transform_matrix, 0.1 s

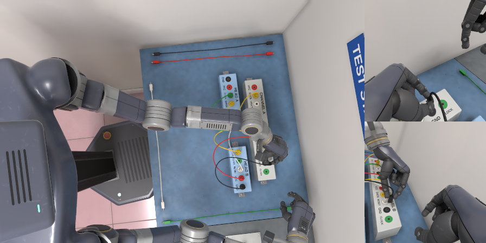R 657 -261 1016, 3 32 -95, 72 65 24, 12, tips 15 28 124, 15 66 126, 6 44 73, -10 41 66, -22 40 58. L 655 -131 950, -14 -49 -86, -95 31 -2, 1, tips 15 -35 124, 16 -57 126, 7 -45 63, -10 -43 56, -22 -42 51. Base. Camera 349 -27 2012, 2 11 -99, 97 -23 0
right matrix: -0.692 0.722 0.029 0.657 0.691 0.650 0.317 -0.261 0.210 0.239 -0.948 1.016; gripper: 0.012; thumb: 0.015 0.028 0.124; index: 0.015 0.066 0.126; middle: 0.006 0.044 0.073; ring: -0.010 0.041 0.066; little: -0.022 0.040 0.058
left matrix: -0.273 -0.951 -0.144 0.655 -0.813 0.308 -0.494 -0.131 0.514 -0.018 -0.857 0.950; gripper: 0.001; thumb: 0.015 -0.035 0.124; index: 0.016 -0.057 0.126; middle: 0.007 -0.045 0.063; ring: -0.010 -0.043 0.056; little: -0.022 -0.042 0.051
base: 0.000 0.000 0.000

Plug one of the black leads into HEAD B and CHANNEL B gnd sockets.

right matrix: -0.711 0.693 0.118 0.678 0.693 0.661 0.289 -0.264 0.122 0.287 -0.950 1.005; thumb: 0.016 0.028 0.125; index: 0.015 0.066 0.125; middle: 0.006 0.044 0.074; little: -0.022 0.040 0.059
left matrix: -0.244 -0.958 -0.152 0.658 -0.789 0.287 -0.544 -0.131 0.564 -0.013 -0.826 0.929; gripper: 0.000; thumb: 0.018 -0.050 0.119; index: 0.018 -0.042 0.120; ring: -0.011 -0.043 0.056; little: -0.021 -0.042 0.051
